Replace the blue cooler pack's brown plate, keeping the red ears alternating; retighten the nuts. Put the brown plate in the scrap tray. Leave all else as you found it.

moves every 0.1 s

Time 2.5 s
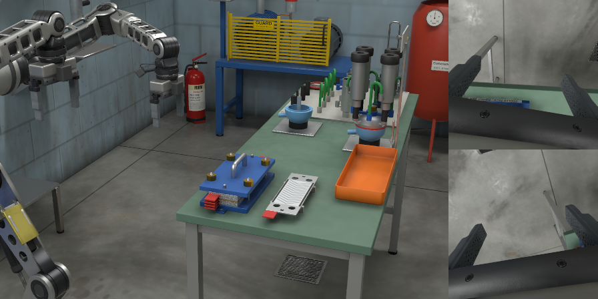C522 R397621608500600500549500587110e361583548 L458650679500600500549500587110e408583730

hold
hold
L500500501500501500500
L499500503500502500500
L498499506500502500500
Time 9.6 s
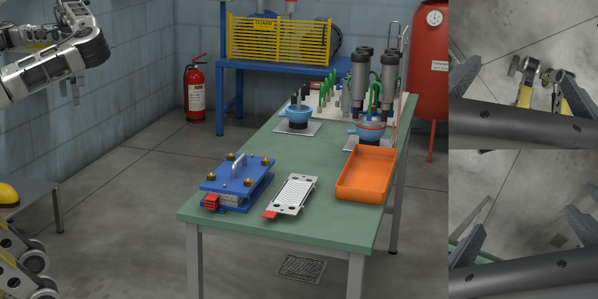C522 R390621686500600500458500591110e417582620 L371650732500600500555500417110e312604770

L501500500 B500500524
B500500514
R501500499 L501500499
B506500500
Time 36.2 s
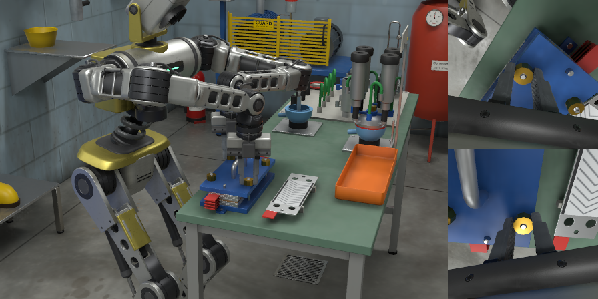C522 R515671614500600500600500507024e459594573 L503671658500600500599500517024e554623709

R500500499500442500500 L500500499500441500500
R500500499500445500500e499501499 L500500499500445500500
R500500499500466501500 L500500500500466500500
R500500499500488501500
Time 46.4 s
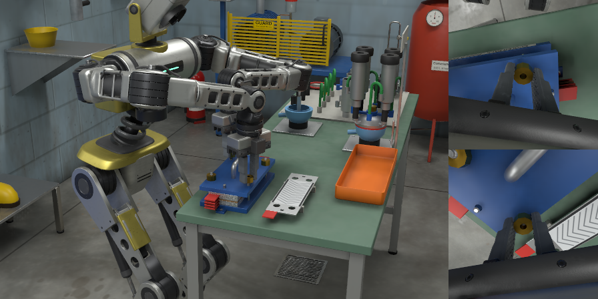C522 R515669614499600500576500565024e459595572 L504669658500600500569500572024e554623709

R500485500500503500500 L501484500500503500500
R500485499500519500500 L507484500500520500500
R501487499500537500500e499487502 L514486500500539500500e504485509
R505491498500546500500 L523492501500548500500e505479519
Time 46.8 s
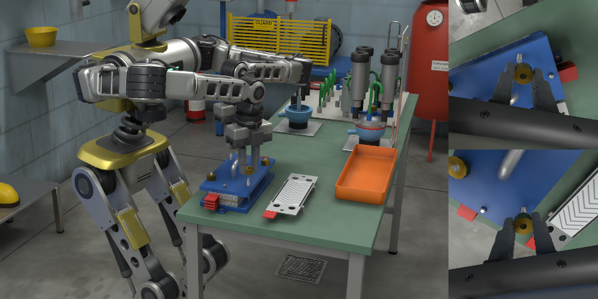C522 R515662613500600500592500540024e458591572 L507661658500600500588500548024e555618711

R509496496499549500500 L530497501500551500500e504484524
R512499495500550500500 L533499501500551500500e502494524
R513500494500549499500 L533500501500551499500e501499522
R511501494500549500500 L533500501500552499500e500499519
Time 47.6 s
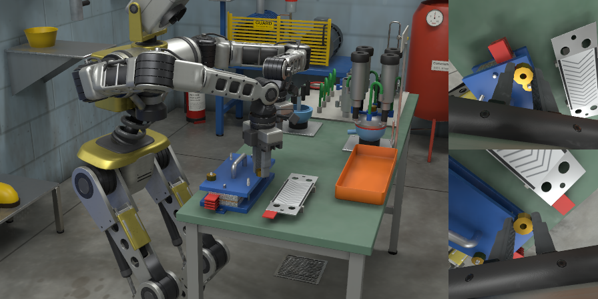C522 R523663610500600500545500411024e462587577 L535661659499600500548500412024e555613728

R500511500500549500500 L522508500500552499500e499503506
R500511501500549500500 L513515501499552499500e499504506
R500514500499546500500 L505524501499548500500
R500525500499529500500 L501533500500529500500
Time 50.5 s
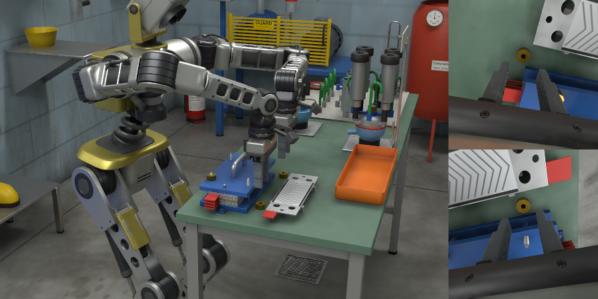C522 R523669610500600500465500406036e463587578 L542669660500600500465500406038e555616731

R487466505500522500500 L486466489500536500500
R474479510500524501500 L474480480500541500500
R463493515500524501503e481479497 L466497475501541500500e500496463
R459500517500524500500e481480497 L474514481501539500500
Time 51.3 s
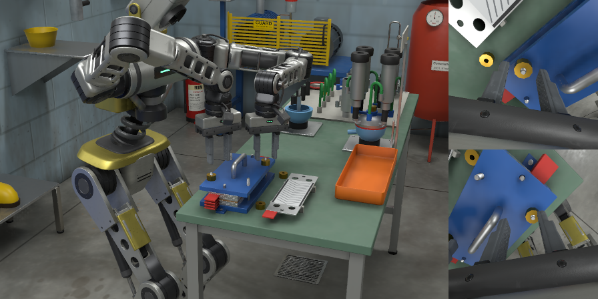C522 R494658621500600499412500453039e449569577 L528669649500600500404499473039e555617716

R488525505501523500500 L500510500
R496526501500514500500 L501505500
R499522500
R500515500 L500500500
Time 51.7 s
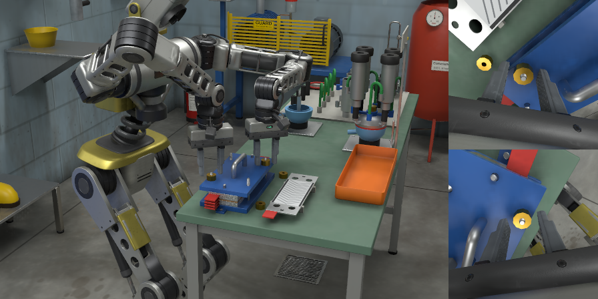C522 R490669623500600500404500473039e453571578 L528672649500600500404500473039e555618716

R500510500
R500505500
hold
hold
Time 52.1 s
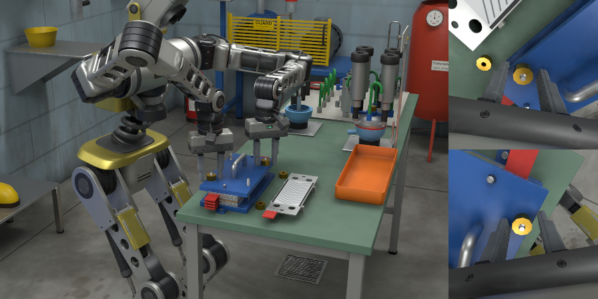C522 R490672623500600500404500473039e454572578 L528671649500600500404500473039e555618716

R500500500500500500461 L500500500500500500461
hold
hold
hold
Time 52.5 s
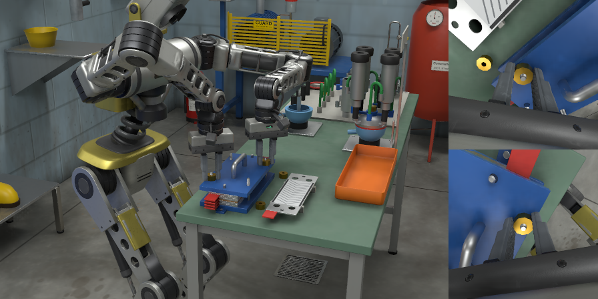C522 R491672623501600500404501473024e454572578 L528671649500600500404500473024e555618716

R499500500500498501500 L500500500500496500500
R499500500500485501500 L500500500500477500500
R500500501500470501500 L500500500500457500500
R499500501500456500500 L500500500500447500500
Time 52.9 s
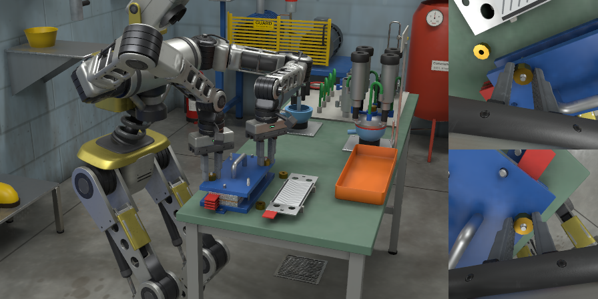C522 R491671623500600500416500446025e454574578 L528671649500600500423500436026e555619716

R499500501500448500500 L500500501500445500500
R500500500500446500500e499506496 L500500500500445500500
R500500499500446500500 L500500500500445500500
R501500500500445500500 L500500500500445500500
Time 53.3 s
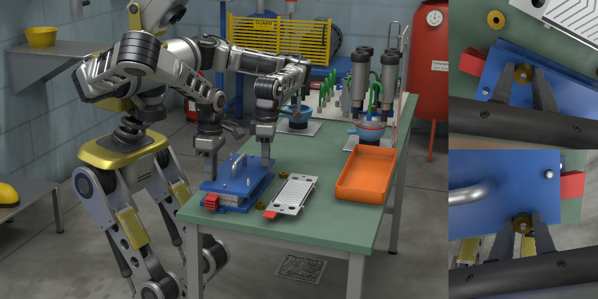C522 R490671623500600500481500402025e454577575 L528671649500600500495500400025e555621716

R500499500500445500500 L500499500500445500500e500502501
R500499500500446500500 L500499500500446500500
R500499500500446500500e499505497 L500499500500446500500
R500499500501445500500 L500499500500446500500
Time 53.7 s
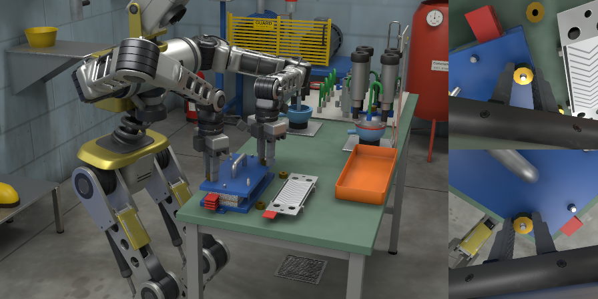C522 R490671623500600500550500413025e453580573 L528671649500600500562500422025e554623716

R500499500501445500500 L500499500500447500500
R500499500500446500500e499504498 L500499500500447500500
R500499501500447500500 L500499500500446500500
R500499501501447501500 L500499500500446500500
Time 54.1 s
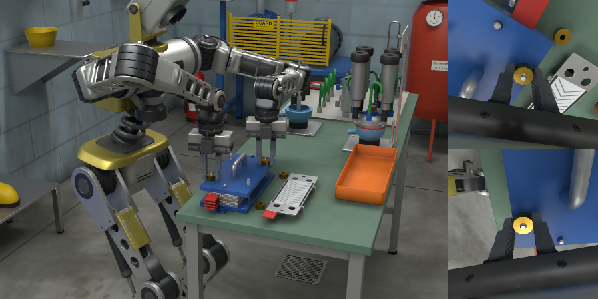C522 R491671623500600500599500488025e453582572 L528671649500600500600500502025e554626716

R500499501501447501500e499503498 L500499500500447500500e499502499
R500499501500446500500 L500499500500447500500
R500499501500446500500 L500499500500446500500
R500499501501447501500 L500499500500446500500
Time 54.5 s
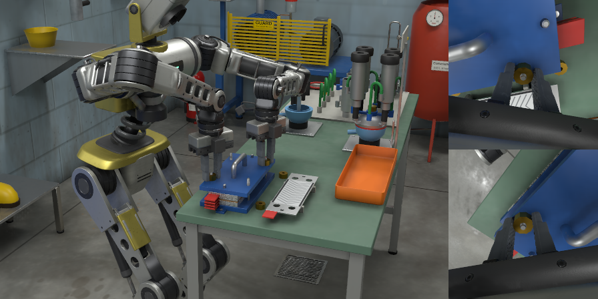C522 R491671623500600500576500565025e452585571 L528671649500600500567500575025e553628716

R499499501500451501500e500502499 L500499500500450500500
R499499501500469500500 L500499500500470500500
L500499500500490500500
hold
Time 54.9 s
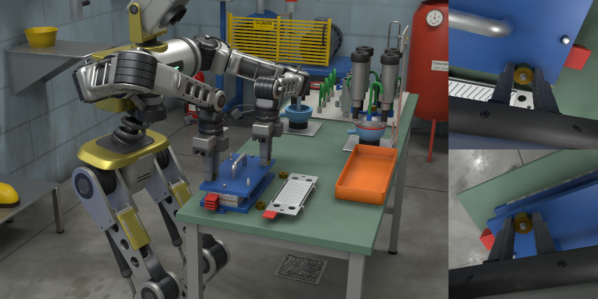C522 R491671623500600500547500588025e452585570 L528671649500600500535500594025e553629715

hold
R499499500500525500510 L500499500500525500510
R499499500500550500508e501495503 L500499500500550500508
R499499500500559500500 L500500500500558500500
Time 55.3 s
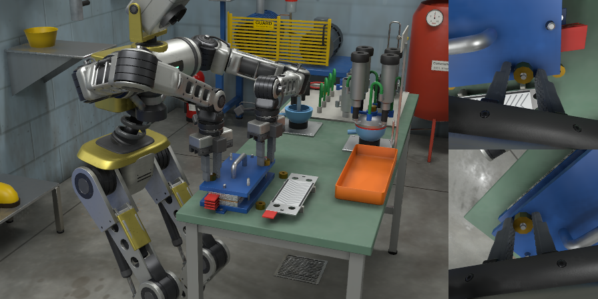C522 R491671623500600500582500557025e452585571 L528671649500600500574500567033e553628716

R499499500500560500500 L500501501500558500500
R500499500500559500500e501493503 L500500501500558500500e503491500
R500499500500558500500 L499500500500559500500
R500499500500559500500 L500500500500559500500
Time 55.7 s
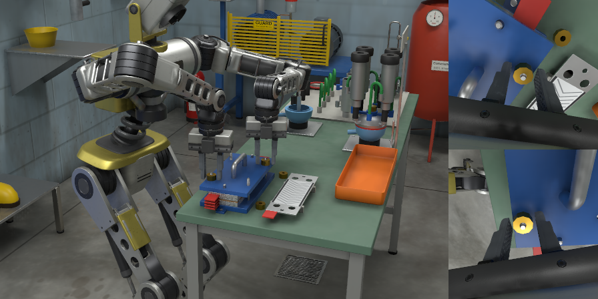C522 R491671623500600500596500470033e452582572 L528671649500600500599500483033e554625716

R499500500500559500500e502493505 L500500500500559500500
R500501500500559500500 L500499500500559500500
R500500500500559500500 L500500500500558500500
R500500500500558500500 L500500500500558500500
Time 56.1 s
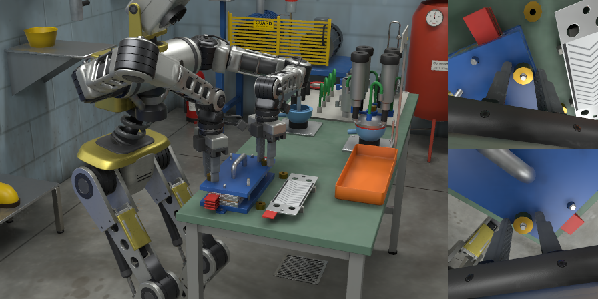C522 R491671623500600500536500407033e453580573 L528671649500600500549500413033e554623716

R500500500499558500500e503492506 L500500500500559500500
R500500500499559501500 L500500500500559500500
R500500500500559500500e502491506 L500500500500558500500e501492499
R500500499500558500500 L500500500500558500500
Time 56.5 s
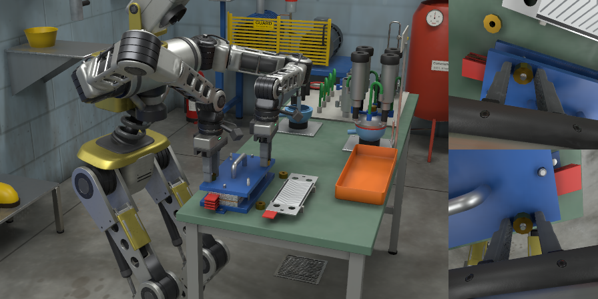C522 R490671623500600500450500414033e454576575 L528671649500600500462500407033e555620716

R500500500500558500500 L500500500500559500500
R500500500500559500500e502490508 L500500500499559500500
R500500500500559500500 L500500500499559500500
R500499500499559500500 L500500500500559500500
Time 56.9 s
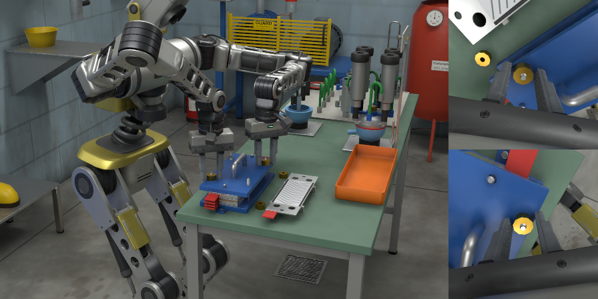C522 R490671623500600500401500486033e454572578 L528671649500600500404500472033e555619716

R500500500499554500500 L500500500500554500500
R500500500500533500500 L500500500500533500500
R500500500500508500467 L500500500500508500467
R500500500500477500500 L500500500500477500500
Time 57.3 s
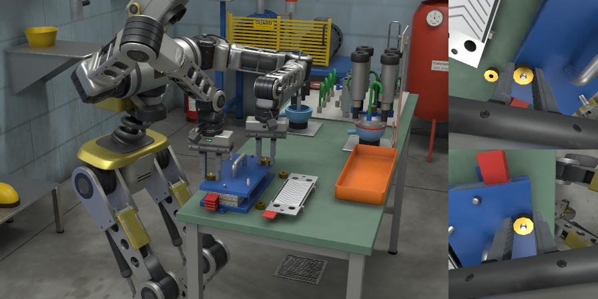C522 R490671623500600500403500525027e455570581 L528671649500600500401500511025e555618716

R500500500500452500500 L500499500500452500500e500500500
R500500500501443500500 L500499500500443500500
R500500500501442500500e498509494 L500499500500442500500
R499500500500441500500 L500499500500441500500
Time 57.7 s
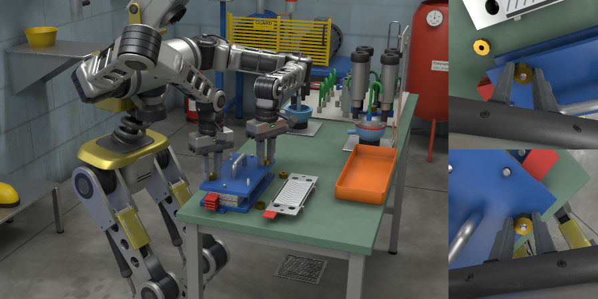C522 R491671623500600500421500439024e454574577 L528671649500600500430500428025e555619716

R499500500500441500500 L500499500500441500500
R499500500500441500500 L500499500500441500500
R499500500500441500500 L500499500500441500500e500502501
R499500500500442501500 L500499500500442500500
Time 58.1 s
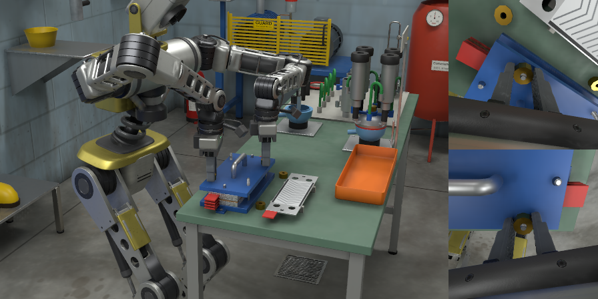C522 R491671623500600500488500401024e453578574 L528671649500600500502500400025e555621716

R499500500500442501500e499505496 L500499500500442500500
R499500499500441500500 L500499500500441500500
R499500499500441500500 L500499500500441500500
R499500499500441500500e498505497 L500499500500441500500
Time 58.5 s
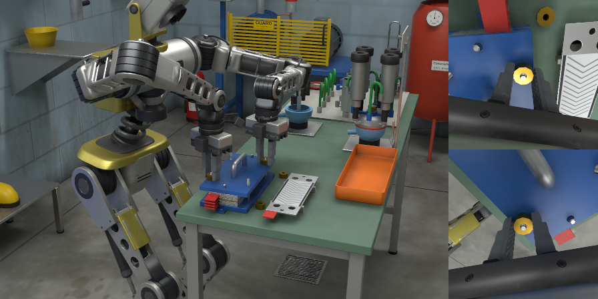C522 R491671623500600500578500437024e453581573 L528671649500600500586500448025e554623716

R499500499500441501500 L500499500500441500500
R499500499500442501500 L500499500500441500500e499503499
R499500498500442500500 L500499500500442500500
R500500498500441500500e498504497 L500499500500442500500
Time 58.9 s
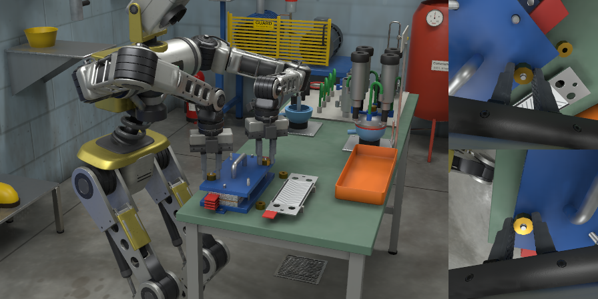C522 R490671623500600500598500521024e452584571 L528671649500600500594500534025e554626716

R500500498500441500500 L500499500500441500500
R500500498500442500500 L500499500500441500500
R500500499500446500500e500503499 L500499500500445500500
R500500499500466500500 L500500500500466500500
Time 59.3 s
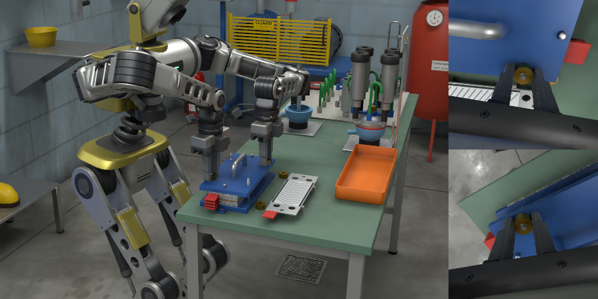C522 R490671623500600500551500586024e452585570 L528671649500600500538500592025e553629715

R500500499500488500500
hold
L500500500500500500500
R501500499499505500510 L500500500500504500510
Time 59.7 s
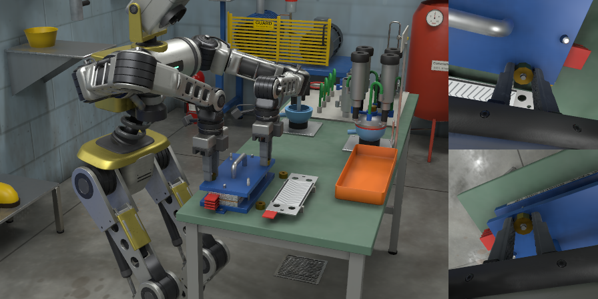C522 R490671623500600500548500588024e452585570 L528671649500600500535500593025e553629715

R501500499499525500509 L500500500500525500508
R500500499500547500500 L500500500500547500500
R499500500500557500500e500495502 L500500500500556500500e503490501
R500500500500559500500 L500499500500558500500
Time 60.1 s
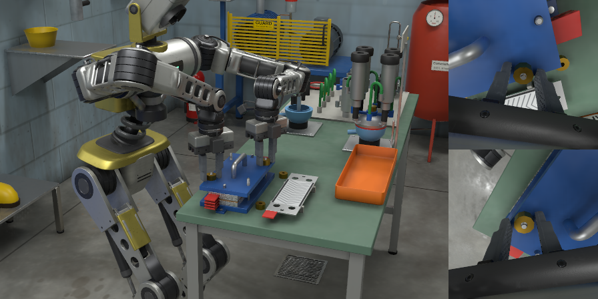C522 R490671623500600500593500536033e452584571 L528671649500600500587500549033e553627716

R501500501500559499500 L500499500500559500500
R500500500500558500500e501493503 L500500500500559500500
R499500500500558500500 L500501500500559500500
R500500501499559500500 L500500500500559500500
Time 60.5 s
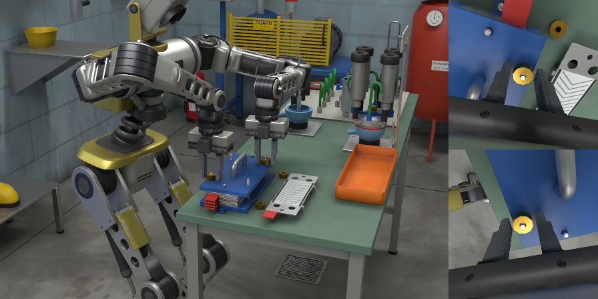C522 R490671623500600500586500450033e452582572 L528671649500600500592500462033e554624716

R500500500499559500500e502494504 L500500500500558500500
R500500500500559500500 L500500500500558500500
R500500500500558500500e501492505 L500500500500559500500
R500500500500558500500 L500500500500559500500
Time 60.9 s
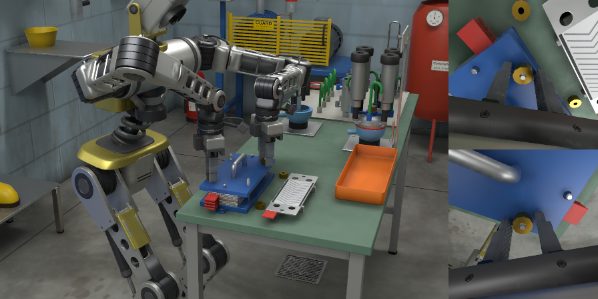C522 R490671623500600500515500401033e453579574 L528671649500600500528500404033e554622716

R500499500500559500500 L500500500500558500500
R500499500499559500500 L500500500500558500500e501492499
R500500500499559500500 L500499500500559500500
R500501500500558500500e502491507 L500500500500559500500
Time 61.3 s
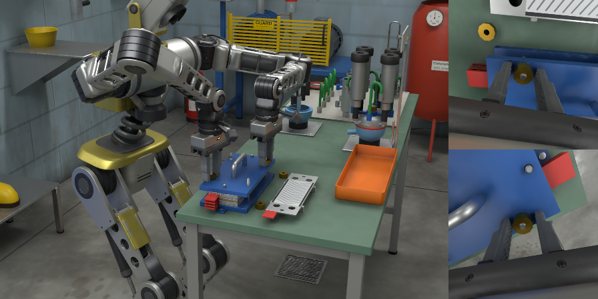C522 R490671623500600500431500427033e454576576 L528671649500600500442500418033e555619716

R500500500500558500500 L500500500500559500500
R500500500500559500500 L500500500499559500500
R500500500500559500500 L500500500499558500500
R500500500499554500500 L500500500500554500500
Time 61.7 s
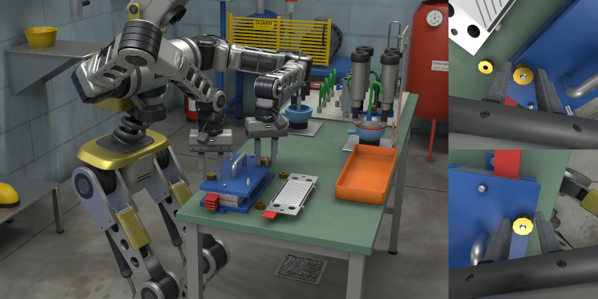C522 R490671623500600500400500507033e454572579 L528671649500600500400500493033e555618716

R500499500499533500500 L500500500500534500500
R500500500500508500467 L500500500500508500467
R500500500501477500500e499502498 L500500500500477500500e500498500
R500500500501453500500 L500500500500452500500
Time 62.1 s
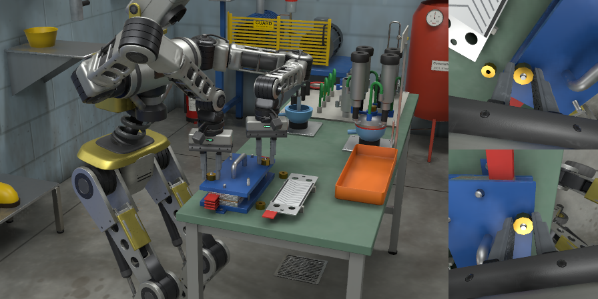C522 R491671623500600500400500501024e455571580 L528671649500600500401500487025e555618716

R500500500500443500500 L500500500500443500500
R500500500500441500500 L500500500500442500500
R500500500500441500500 L500500500500441500500
R499500500500441500500e498508494 L500500500500441500500
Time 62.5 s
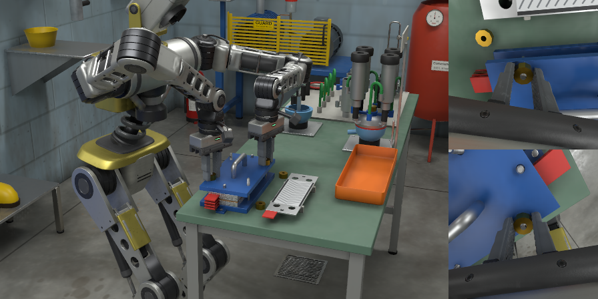C522 R491671623500600500437500422024e454575576 L528671649500600500448500415025e555620716

R499500500500441500500 L500500500500441500500
R499500500500442501500 L500500500500441500500e500502501
R499500500500442501500 L500500500500441500500
R499500500500441500500e498506496 L500500500500441500500
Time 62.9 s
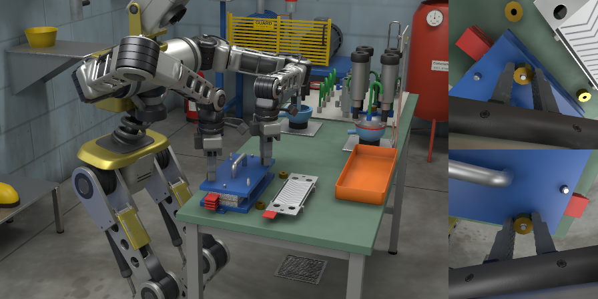C522 R491671623500600500521500402024e453579574 L528671649500600500535500406025e555621716

R499500499500441500500 L500500500500442500500
R499500499500441501500 L500500500500442500500
R499500499500441501500e499505497 L500500500500441500500
R499500499500442500500 L500500500500441500500
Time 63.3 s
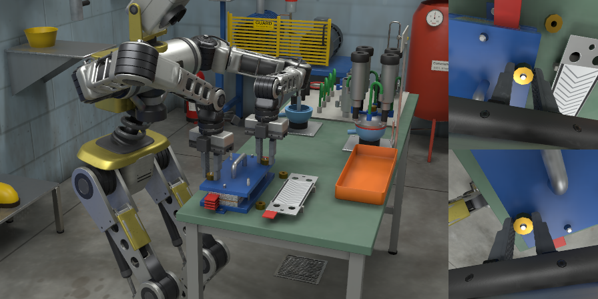C522 R491671623500600500584500446024e453582572 L528671649500600500591500458025e554624716

R499500499500442500500 L500500500500441500500e499503500
R499500499500441501500 L500500500500441500500
R500500499500441501500e499504497 L500500500500442500500
R500500499500442501500 L500500500500442500500
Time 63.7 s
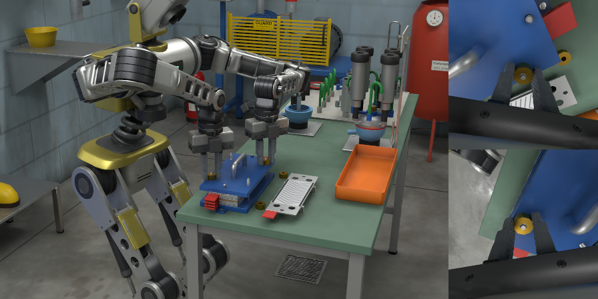C522 R490671623500600500591500543024e452584571 L528671649500600500584500554025e553626716

R500500499500442500500 L500500500500441500500
R500500499500445500500e499503499 L500500500500445500500
R500500499500466501500 L500500500500466500500
R500500499500488500500
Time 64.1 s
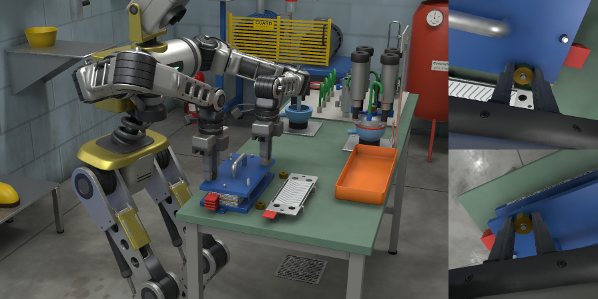C522 R490671623500600500548500588024e452586570 L528671649500600500535500594025e553629715

L500500500500498500500
hold
hold
R500500499500526500510 L500500500500525500510e502493501
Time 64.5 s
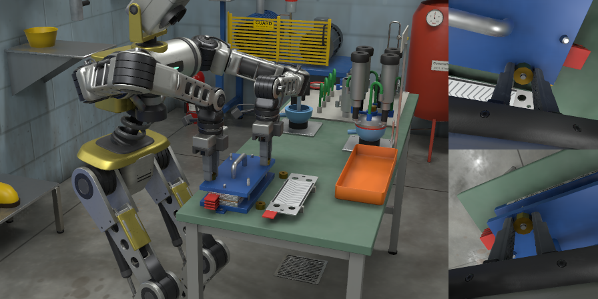C522 R490671623500600500551500586029e452586570 L528671649500600500539500592027e553629715

R500500499499551500509 L500500500500550500508
R500500500499558500500 L500499500500558500500
R501500500500558500500e501494503 L500500500500559500500
R501500500500559500500 L500500500500559500500
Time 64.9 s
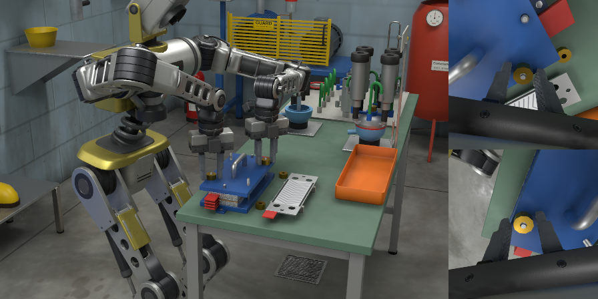C522 R491671623500600500599500515034e452584571 L528671649500600500596500528033e554626716

R500500501500559500500 L500500500500558500500
R499500501500558500500e501493503 L500500500500558500500
R500500500500558500500 L500500500500559500500
R500500500500559500500 L500500500500559500500
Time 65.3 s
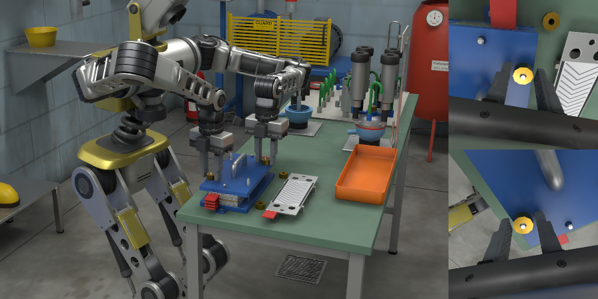C522 R491671623500600500573500432033e453581572 L528671649500600500582500442033e554624716

R500500500499559500500e501493504 L500500500500559500500
R500500500499559500500 L500500500500559500500e502492501
R500500500500559500500 L500500500500558500500
R500500500500558500500 L500500500500558500500
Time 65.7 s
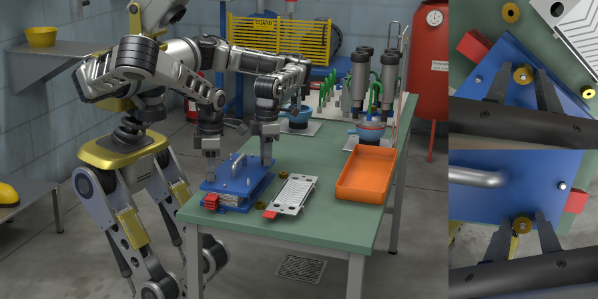C522 R490671623500600500492500400033e453579574 L528671649500600500506500400033e555621716

R500500500500558500500e502491506 L500500500500559500500
R500500500499559500500 L500500500500559500500
R500500500499559500500 L500500500500558500500
R500500500500558500500 L500500500500558500500
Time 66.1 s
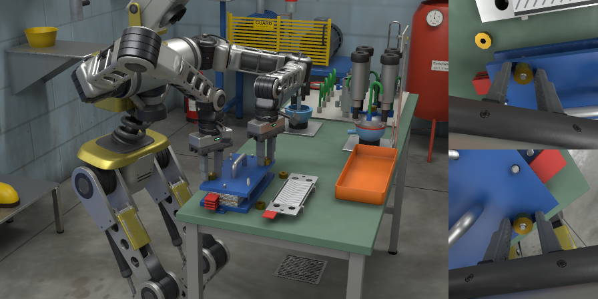C522 R491671623500600500417500444033e454575576 L528671649500600500426500433033e555619716

R500500500500558500500e501490508 L500499500500559500500
R500500500500559500500 L500499500500559500500
R500499500500555500500 L500500500500555500500e501493500
R500499500500534500500 L500500500500534500500
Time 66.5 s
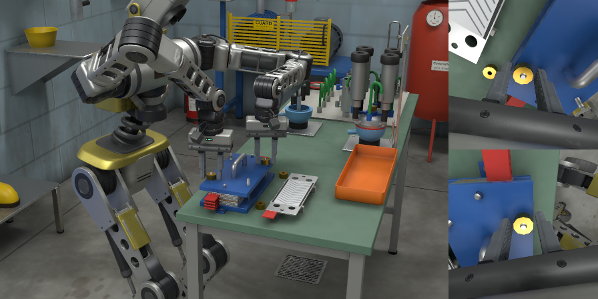C522 R490671623500600500403500523033e454570580 L528671649500600500400500509033e555617715

R500500500500507500467 L500500500500507500467
R500501500500476500500 L500501500500476500500
R500500500500453500500 L500500500499453500500
R500500500500443500500 L500500500499443500500
